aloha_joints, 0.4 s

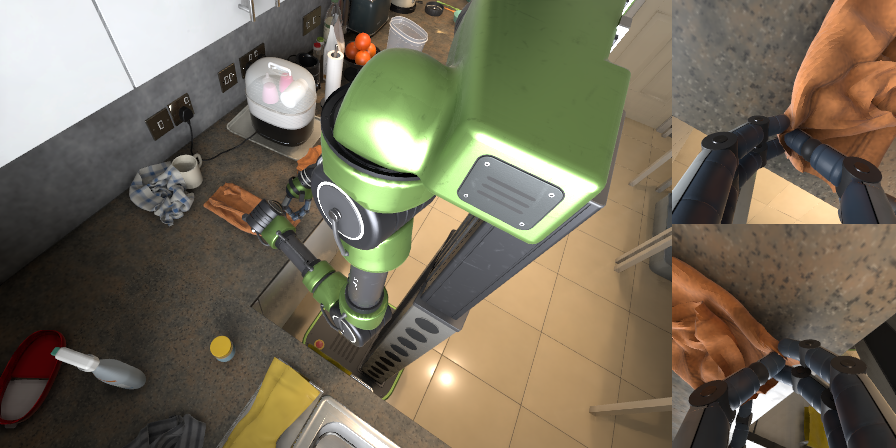R joints -21 -16 104 31 -46 153, 390 -21 957, 0 25 -97, -77 -62 -16, 0, tips 0 -7 144, 12 4 146, -12 -4 144. L joints -15 -14 105 31 -62 131, 398 79 953, 0 -3 -100, 54 -84 3, 0, tips 0 9 144, 12 -3 146, -12 -4 146. Torso joints 838. Base. Camera 3 482 1903, 23 -49 -84, -84 -54 9
[-0.266, -0.245, 1.830, 0.539, -1.077, 2.281, 0.00, 0.000, 0.009, 0.144, 0.012, -0.003, 0.146, -0.012, -0.004, 0.146, -0.371, -0.281, 1.823, 0.543, -0.804, 2.662, 0.00, 0.000, -0.007, 0.144, 0.012, 0.004, 0.146, -0.012, -0.004, 0.144, 0.838, 0.000, 0.000, 0.000]

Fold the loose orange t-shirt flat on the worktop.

[-0.235, -0.231, 1.910, 0.537, -1.132, 2.359, 0.00, 0.000, -0.017, 0.129, 0.012, 0.018, 0.134, -0.012, 0.018, 0.134, -0.374, -0.254, 1.901, 0.471, -0.892, 2.731, 0.00, 0.000, 0.017, 0.128, 0.012, -0.018, 0.134, -0.012, -0.021, 0.134, 0.838, 0.000, 0.000, 0.000]
